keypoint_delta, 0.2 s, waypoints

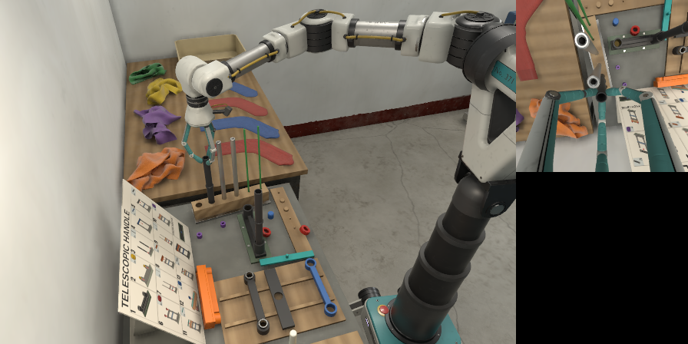R -176 708 889, 0 100 0, -39 0 -92, 17, tips 0 -16 198, 12 7 198, -12 7 198. Base. Camera 951, -1 65 76, 100 2 0

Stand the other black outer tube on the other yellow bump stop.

R500499500494501486506501513t500509497i489493495m511493495 B500500500
